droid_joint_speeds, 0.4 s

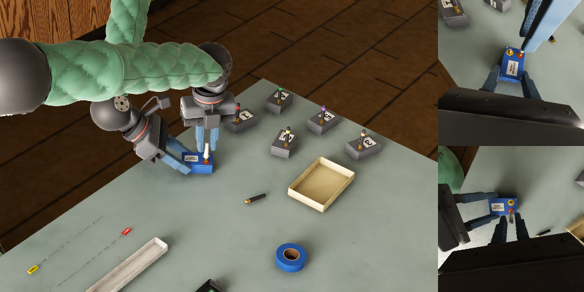R joints 124 30 -131 100 -63 65 131, 799 -145 875, 0 0 -100, 98 21 0, 18. L joints 104 13 -113 112 45 -79 111, 754 -134 819, 77 -1 -64, -1 -100 0, 44. Torso joints 483. Camera 748 -1384 1879, 5 77 -63, 100 -2 5

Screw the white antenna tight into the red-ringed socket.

[-0.24, 0.14, 0.37, -0.01, -0.24, 0.27, -1.94, 0.84, 0.00, 0.01, 0.00, 0.01, 0.00, 0.00, 0.00, 0.69, -0.001]
